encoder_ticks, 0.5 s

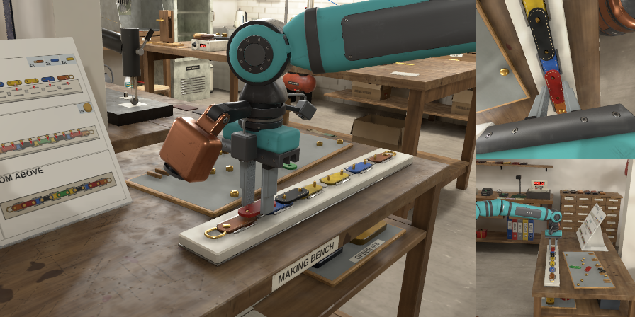R joints -7 10 92 0 78 -64, 748 89 44, 0 0 -100, -95 33 0, 27. Camera 512 704 333, 38 -87 -32, -91 -41 2
1964,2157,3097,2046,2937,1325,27

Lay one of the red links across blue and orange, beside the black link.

1964,2158,3101,2046,2931,1325,22
